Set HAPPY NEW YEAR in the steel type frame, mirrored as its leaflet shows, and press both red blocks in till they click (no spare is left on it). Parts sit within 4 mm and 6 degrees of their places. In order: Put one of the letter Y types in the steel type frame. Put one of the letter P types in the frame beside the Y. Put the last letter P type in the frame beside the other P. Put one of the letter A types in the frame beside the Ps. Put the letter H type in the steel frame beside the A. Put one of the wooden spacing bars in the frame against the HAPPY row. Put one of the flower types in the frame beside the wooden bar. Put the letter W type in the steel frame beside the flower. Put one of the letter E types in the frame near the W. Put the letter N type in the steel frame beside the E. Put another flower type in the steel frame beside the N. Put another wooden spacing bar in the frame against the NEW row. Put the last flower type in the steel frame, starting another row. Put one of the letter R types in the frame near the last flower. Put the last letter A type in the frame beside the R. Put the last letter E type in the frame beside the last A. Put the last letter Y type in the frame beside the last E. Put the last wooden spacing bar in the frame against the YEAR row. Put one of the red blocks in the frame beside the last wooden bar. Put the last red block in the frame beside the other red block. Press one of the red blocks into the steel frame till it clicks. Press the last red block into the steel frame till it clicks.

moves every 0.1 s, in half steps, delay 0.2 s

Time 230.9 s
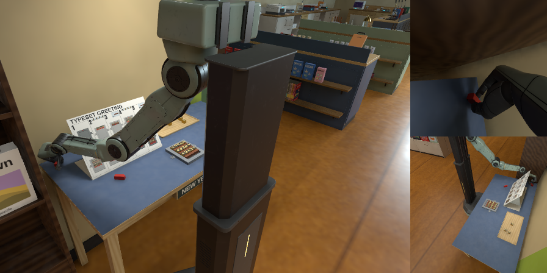C531 R325700517496583555401490509004t519539649i521572651m507552590r486548580e434630452

Rt501514495i502487495
R501498498t501513496m500500496r500500496
R501484498t501514496i502487496m500500496r500500497
R501472498m500500496r500500497
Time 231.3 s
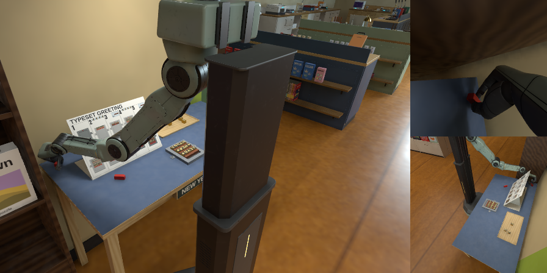C531 R326700516496583555401490509001t520540648i521570650m508551586r486549576e434630452

R510474492m500500496r500501497
R522482481
R537488465m500500496r500501497
R554494449
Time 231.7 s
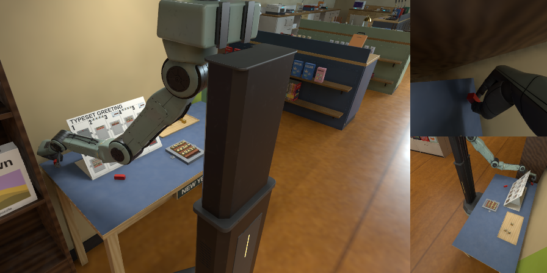C531 R328695514496583555401490509001t520540648i521570650m508552581r486549572e438634449

R565496440m500500497r500501497
R571496434
R572498433m500501498r500501498
R572498433
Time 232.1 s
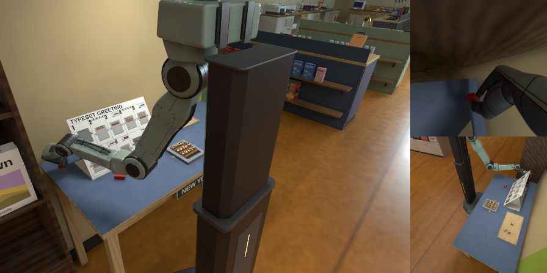C531 R341693501496583555401489509001t520541648i521570650m508552577r486551569e455645440

R571496432
R572496433m500501499r500501499
R572498433
R574498431
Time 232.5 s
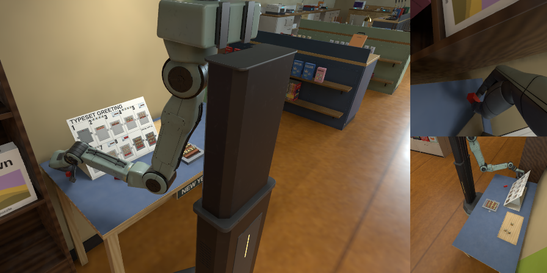C531 R357692486495583555401489509002t520541648i521570650m508553576r486551567e473652431

R574496434500502500500
R577496440
R585498465499506497500
R589498496499510497500
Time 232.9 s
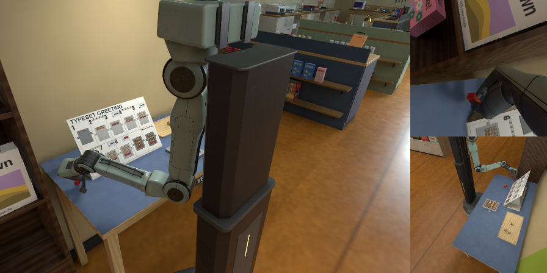C531 R374691472495583555401488509002t520541648i521570650m508554576r486552567e491654425

R589500539500516500500
R587500576500520500500
R583500597499522497500
R578500603501522498500
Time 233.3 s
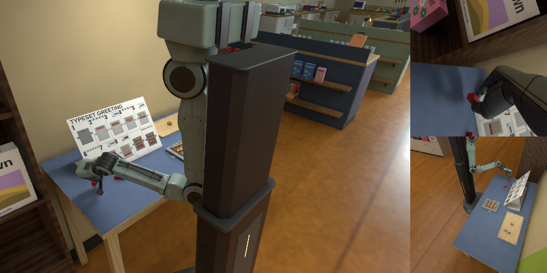C531 R394691479501584555403489520002t520541648i521570650m508554576r486552567e506653421

R580500604501522498500
R586498603501522498500
R590498597503522499500
R594500587503522499500
